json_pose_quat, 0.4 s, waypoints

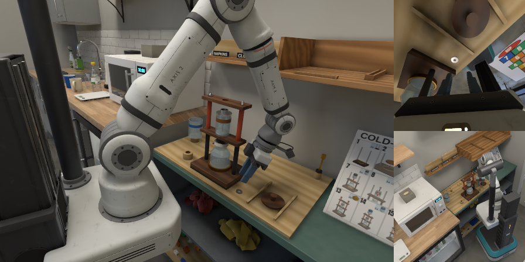R 436 -15 95, -33 19 -93, -51 -86 0, 35. Base. Camera -2 -472 520, 43 81 -40, 89 -46 4
{"arm": {"position": [0.436, -0.015, 0.095], "rotation": [0.049, -0.946, 0.261, 0.185], "gripper": 0.035}, "base": [0.000, 0.000, 0.000]}

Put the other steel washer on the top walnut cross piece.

{"arm": {"position": [0.443, -0.004, 0.048], "rotation": [0.047, -0.950, 0.248, 0.186]}}
